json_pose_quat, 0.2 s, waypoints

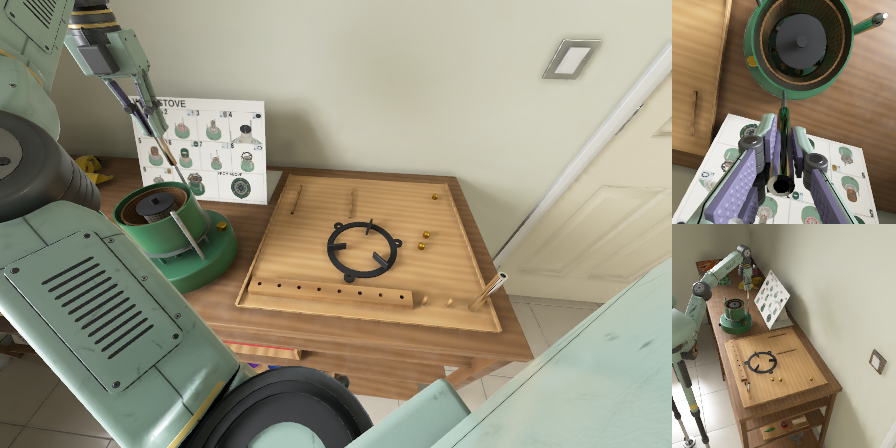R 818 69 303, -1 0 -100, 32 95 -1, 14. Base. Head -28 46. Camera 227 -38 507, 61 -33 -72, -47 -88 0
{"arm": {"position": [0.818, 0.069, 0.303], "rotation": [0.003, -0.162, -0.987, 0.003], "gripper": 0.014}, "base": [0.000, 0.000, 0.000], "head": [-0.488, 0.804]}

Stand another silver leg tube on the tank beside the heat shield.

{"arm": {"position": [0.817, 0.069, 0.298], "rotation": [0.002, -0.162, -0.987, 0.006], "gripper": 0.008}}
